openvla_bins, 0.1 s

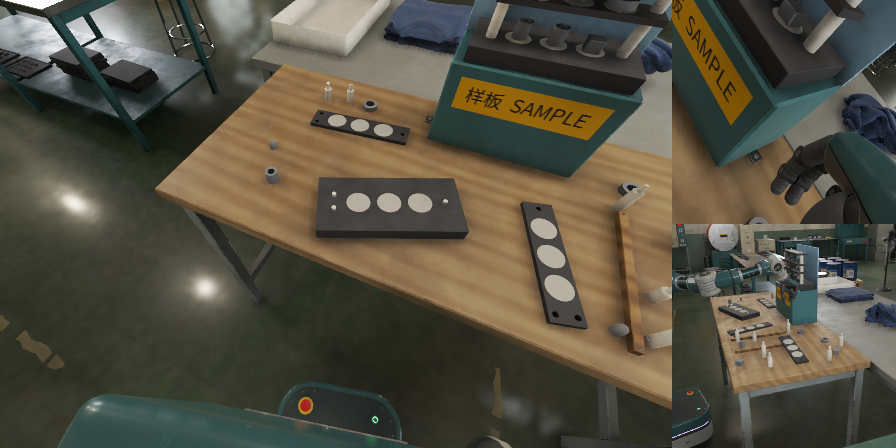R 603 -136 468, 0 57 82, -9 -82 57, 33, tips 15 23 124, 24 71 125, 6 71 125, -10 40 66, -21 39 60. Base. Camera 505, 0 -55 -83

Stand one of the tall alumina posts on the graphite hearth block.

128 136 140 128 128 128 87 128 128 128 128 128 128 128 128 128 128 128 128 128 128 128 128 128 128
